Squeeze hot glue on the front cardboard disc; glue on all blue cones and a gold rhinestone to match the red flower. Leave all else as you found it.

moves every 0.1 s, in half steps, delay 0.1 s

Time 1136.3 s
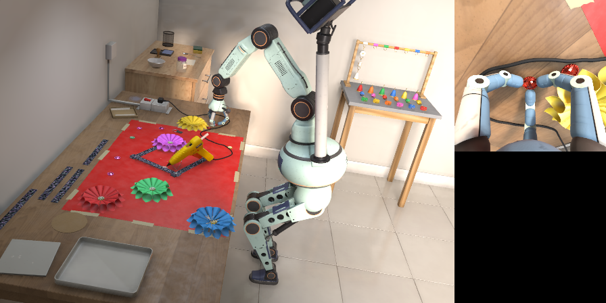C527 R516746800500600500401500484021t500479632i518510632m488507633e559613769

R500504500
Ri496497498m503498498
Rm503498498
hold
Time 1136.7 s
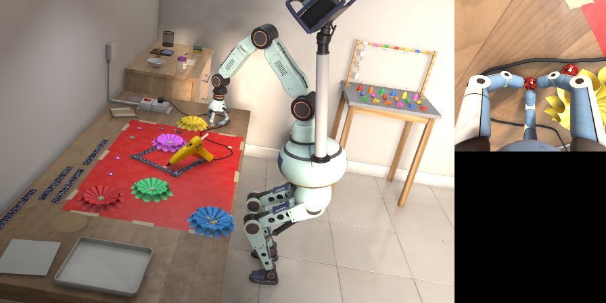C527 R516745800500600500401500484020t500480632i517509632m486508632e559613769

hold
hold
R500502500
hold
R500500500i496499498
R500498500
R500498500
R500498500
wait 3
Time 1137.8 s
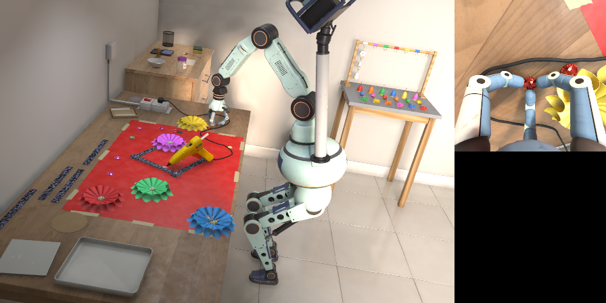C527 R516745800500600500401500484020t500480632i516510632m486508632e559613768

R500496500
R501492496
R507490481
R511492466
R515496452
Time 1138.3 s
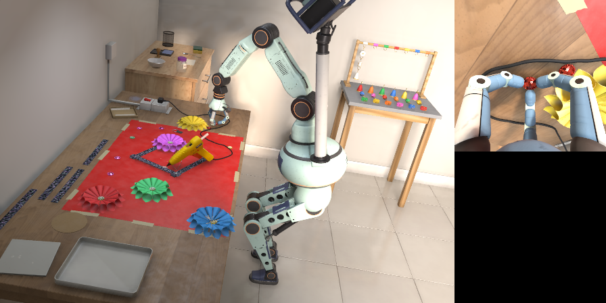C527 R517743797500600500401500484020t500480632i516510632m486508632e561611766

R515498446500498500500
R514500443498488499500
R508500443498478499500
R499502444500472500500
